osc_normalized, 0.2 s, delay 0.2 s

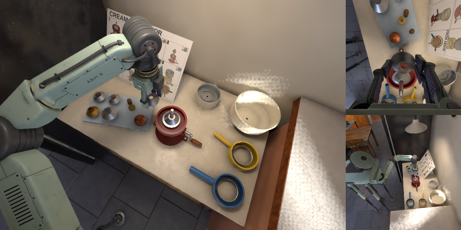R 686 199 206, 1 0 -100, 100 9 1, 56. Base. Camera 473 -26 690, 38 23 -90, 58 -81 4

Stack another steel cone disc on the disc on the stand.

[0.003, -0.196, 0.031, 0.000, 0.000, 0.000, 0.15, 0.000, 0.000, 0.000]
